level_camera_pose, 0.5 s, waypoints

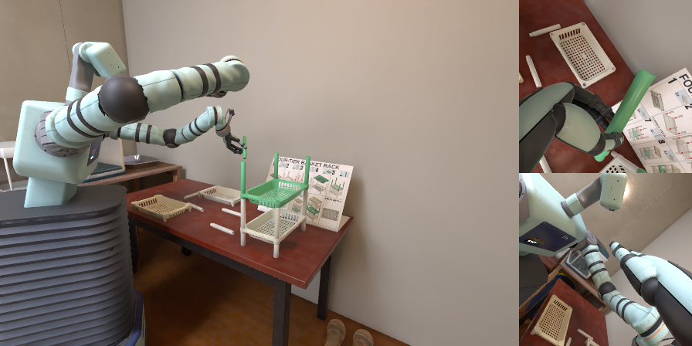R -212 10 816, -38 87 31, -67 -49 56, 25, tips 47 87 62, 22 120 82, 4 129 86. L -71 169 1132, 86 50 7, 44 -67 -60, 12, tips 13 -25 104, 20 -50 105, 5 -49 105. Base. Camera 1109, 0 24 97, 100 -2 0
R447503454462587531433451556025t500500500i500500500m500500500 L482542533586550507544433440012t500500500i500500500m500500500 B500500500

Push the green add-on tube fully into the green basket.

Rt500499500m500501499 L486521507595531498509466406000t500486496i499506498m499509495 B500499500
